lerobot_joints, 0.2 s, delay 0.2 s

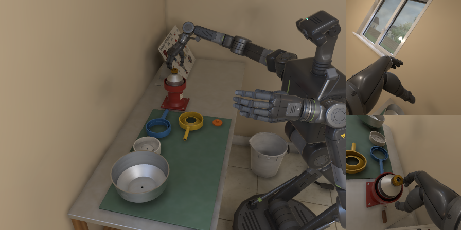R joints 76 72 -51 49 100 -81 -53, 481 -617 228, 0 0 -100, 89 46 1, 56, tips 15 12 124, 22 86 125, 7 81 125, -10 40 66, -21 39 60. L joints 51 64 12 126 64 -64 95, 417 307 601, 66 -75 -10, -72 -59 -36, 96, tips 15 12 123, 21 -106 124, 4 -106 125, -13 -107 122, -28 -104 102. Torso joints 300. Base. Camera 718 999 1064, -10 -80 -59, -99 15 -3
{"right_j1.pos": 75.8, "right_j2.pos": 71.7, "right_j3.pos": -51.4, "right_j4.pos": 49.2, "right_j5.pos": 100.4, "right_j6.pos": -81.0, "right_j7.pos": -52.6, "right_grip.pos": 59, "right_thumb_x.pos": 15.0, "right_thumb_y.pos": 12.3, "right_thumb_z.pos": 124.5, "right_index_x.pos": 21.8, "right_index_y.pos": 86.4, "right_index_z.pos": 124.9, "right_middle_x.pos": 6.6, "right_middle_y.pos": 81.1, "right_middle_z.pos": 124.8, "right_ring_x.pos": -9.8, "right_ring_y.pos": 40.0, "right_ring_z.pos": 65.8, "right_little_x.pos": -20.9, "right_little_y.pos": 39.1, "right_little_z.pos": 59.9, "left_j1.pos": 51.3, "left_j2.pos": 63.8, "left_j3.pos": 11.8, "left_j4.pos": 125.9, "left_j5.pos": 64.4, "left_j6.pos": -64.4, "left_j7.pos": 94.7, "left_grip.pos": 100, "left_thumb_x.pos": 15.0, "left_thumb_y.pos": 12.0, "left_thumb_z.pos": 123.1, "left_index_x.pos": 21.1, "left_index_y.pos": -105.6, "left_index_z.pos": 124.2, "left_middle_x.pos": 4.0, "left_middle_y.pos": -106.2, "left_middle_z.pos": 125.3, "left_ring_x.pos": -12.6, "left_ring_y.pos": -106.9, "left_ring_z.pos": 121.5, "left_little_x.pos": -28.2, "left_little_y.pos": -104.4, "left_little_z.pos": 102.2, "t1.pos": 299.5, "forward.pos": 0.0, "left.pos": 0.0, "turn_left.pos": 0.0}

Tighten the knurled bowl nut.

{"right_j1.pos": 70.6, "right_j2.pos": 77.8, "right_j3.pos": -50.7, "right_j4.pos": 58.9, "right_j5.pos": 104.5, "right_j6.pos": -78.7, "right_j7.pos": -49.1, "right_grip.pos": 53, "right_thumb_x.pos": 15.1, "right_thumb_y.pos": 12.5, "right_thumb_z.pos": 124.5, "right_index_x.pos": 22.7, "right_index_y.pos": 74.9, "right_index_z.pos": 124.3, "right_middle_x.pos": 6.7, "right_middle_y.pos": 81.1, "right_middle_z.pos": 124.8, "right_ring_x.pos": -9.9, "right_ring_y.pos": 39.9, "right_ring_z.pos": 65.7, "right_little_x.pos": -20.7, "right_little_y.pos": 39.1, "right_little_z.pos": 60.1, "left_j1.pos": 51.1, "left_j2.pos": 63.7, "left_j3.pos": 12.0, "left_j4.pos": 125.8, "left_j5.pos": 64.5, "left_j6.pos": -64.4, "left_j7.pos": 94.5, "left_grip.pos": 100, "left_thumb_x.pos": 15.0, "left_thumb_y.pos": 11.9, "left_thumb_z.pos": 123.1, "left_index_x.pos": 21.1, "left_index_y.pos": -105.6, "left_index_z.pos": 124.2, "left_middle_x.pos": 4.0, "left_middle_y.pos": -106.2, "left_middle_z.pos": 125.3, "left_ring_x.pos": -12.6, "left_ring_y.pos": -106.9, "left_ring_z.pos": 121.5, "left_little_x.pos": -28.2, "left_little_y.pos": -104.3, "left_little_z.pos": 102.2, "t1.pos": 299.5, "forward.pos": 0.0, "left.pos": -0.1, "turn_left.pos": 0.0}
